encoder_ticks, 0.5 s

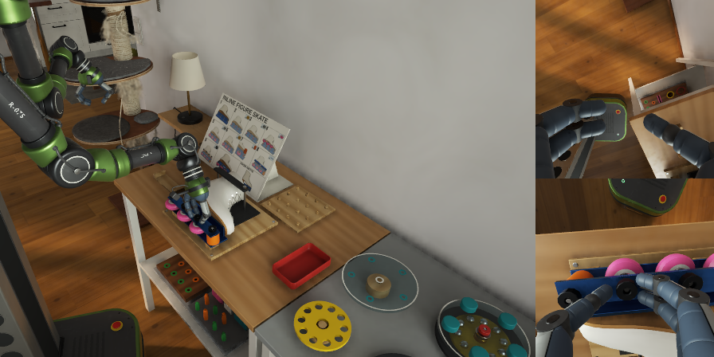R joints -31 15 65 -37 -86 -80, 508 -32 108, -2 5 -100, -42 90 5, 28, tips 0 -23 145, 12 22 147, -12 22 146. L joints 82 2 106 41 -101 104, 204 601 249, 0 0 -100, 100 -7 0, 38, tips 0 28 129, 12 -27 131, -12 -27 130. Torso joints 837. Base. Camera 406 -1079 960, 25 79 -56, 96 -28 3
1695,2224,2791,1629,1069,1140,28,0,-23,145,12,22,147,-12,22,146,2986,2068,3252,2515,897,3235,38,0,28,129,12,-27,131,-12,-27,130,837,0,0,2048

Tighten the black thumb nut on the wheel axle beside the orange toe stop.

1695,2225,2787,1629,1071,1142,19,0,-19,145,12,17,147,-12,18,146,2986,2069,3252,2515,897,3235,39,0,28,129,12,-27,131,-12,-27,130,837,0,0,2048
